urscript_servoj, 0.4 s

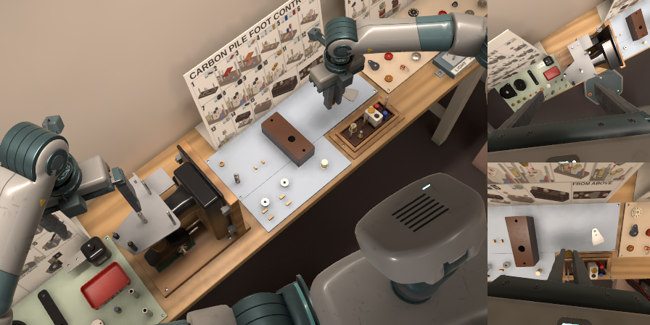R joints 88 32 -89 102 -92 90 -120, 600 -134 92, 1 1 -100, 18 -98 0, 18. L joints 162 74 -122 117 -55 115 -134, 361 451 400, 0 0 -100, 0 -100 0, 128. Torso joints 619. Base. Camera -54 238 1260, 44 -7 -90, -33 -94 -9
servoj([1.5308, 0.5646, -1.5518, 1.7847, -1.6099, 1.5669, -2.0986]) # right
rq_move(219) # right
servoj([2.8293, 1.2897, -2.1255, 2.0438, -0.9642, 2.0108, -2.3417]) # left
rq_move(0) # left
set_torso([0.619])
set_base([0.000, 0.000, 0.0000])

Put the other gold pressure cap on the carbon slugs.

servoj([1.5262, 0.7794, -1.5463, 1.9790, -1.6067, 1.5725, -2.4392]) # right
rq_move(255) # right
servoj([2.8289, 1.2902, -2.1257, 2.0434, -0.9654, 2.0113, -2.3426]) # left
set_base([0.000, 0.000, 0.0001])
